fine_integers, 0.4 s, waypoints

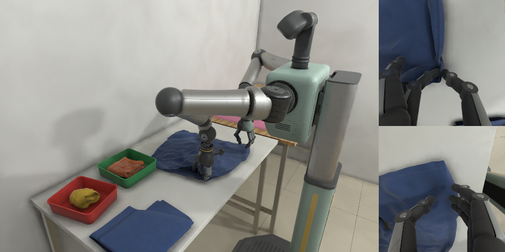R 321 -171 60, -1 0 -100, -100 -1 1, 28, tips 0 -24 145, 23 28 150, 0 22 146, -23 26 149. L 351 205 32, 5 -3 -100, -84 54 -5, 0, tips 0 7 146, 23 -78 145, 0 -10 148, -23 -78 145. Base. Camera -181 1097 764, 52 -75 -41, -82 -57 0
32101,-17100,5961,22232,-22113,-47,2766,0,-2357,14466,2303,2762,15000,0,2180,14637,-2303,2645,14932,35079,20518,3229,-14980,27297,-706,0,0,727,14579,2303,-7766,14474,0,-953,14783,-2303,-7794,14533,0,0,0

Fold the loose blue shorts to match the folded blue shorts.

29351,-16178,3369,22708,-22623,1023,2749,0,-2370,14497,2303,2081,14679,0,2225,14657,-2303,2145,14732,35114,20544,3167,-14871,27406,-649,0,0,-1960,12943,2303,-7775,14466,0,3011,12107,-2303,-7790,14538,-1,33,-1
